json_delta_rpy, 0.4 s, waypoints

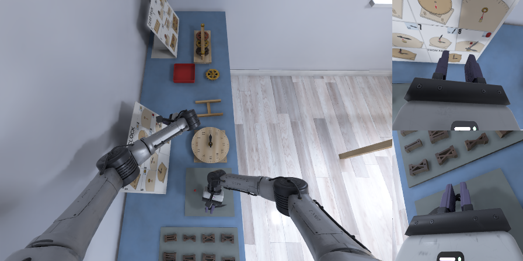R 154 -66 60, -81 20 -56, 24 97 0, 14. L 531 149 212, 9 71 -69, 99 -12 0, 36. Base. Head 0 69. Camera 216 0 984, 36 0 -93, 0 -100 0

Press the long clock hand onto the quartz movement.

{"right": {"position": {"x": 50.0, "y": 0.0, "z": 10.0}, "rotation": {"roll": 0.0, "pitch": 0.0, "yaw": -30.1}, "grip": 0.00}, "left": {"position": {"x": 0.3, "y": -0.2, "z": 0.3}, "rotation": {"roll": 0.0, "pitch": 0.0, "yaw": -0.3}}}
